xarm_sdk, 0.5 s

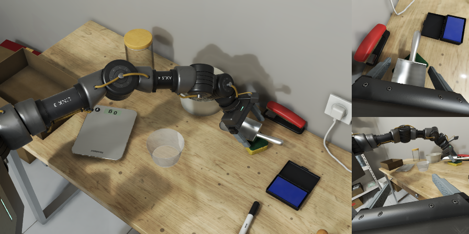R 460 -50 1006, -7 99 -7, 100 8 4, 110. L 819 394 921, 55 -23 -81, -59 -79 -18, 98. Camera 470 -540 2080, 7 66 -75, 99 -12 -1
right.set_servo_cartesian([460.1, -49.5, 1005.6, 148.7, -85.3, 125.7])
right.set_gripper_position(850)
left.set_servo_cartesian([819.0, 393.8, 921.4, -167.6, -34.4, -44.1])
left.set_gripper_position(758)

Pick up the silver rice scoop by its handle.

right.set_servo_cartesian([460.0, -49.7, 1005.7, 148.4, -85.3, 126.0])
left.set_servo_cartesian([851.2, 356.9, 959.2, -152.6, -30.9, -52.0])
left.set_gripper_position(619)
